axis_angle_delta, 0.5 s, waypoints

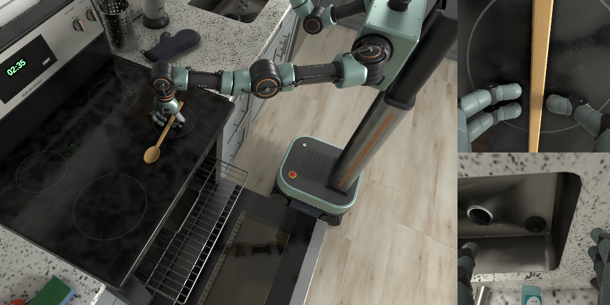R 658 -238 990, 44 0 -90, 0 100 0, 126, tips 0 -75 146, 12 74 147, -12 74 147. L 634 554 916, 2 2 -100, -99 -12 -2, 25, tips 0 22 129, 12 -21 130, -12 -21 131. Camera 167 1137 1834, 20 -52 -83, -90 -42 5

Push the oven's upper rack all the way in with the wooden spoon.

right position: 0.0 0.0 0.0
left position: 0.0 0.0 0.0; gripper: 1.2; thumb: 0.0 -0.5 0.0; index: 0.0 0.9 0.0; middle: 0.0 0.9 0.0
